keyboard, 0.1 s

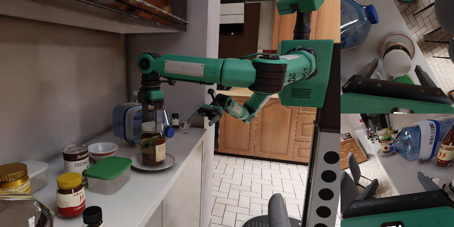R 148 312 1221, -64 36 -68, -73 0 68, 110. L -64 237 894, 1 100 1, 45 0 -89, 104. Camera 1316, 0 22 98, 100 0 0

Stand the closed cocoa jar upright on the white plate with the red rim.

L> d7 r13 w2 j2
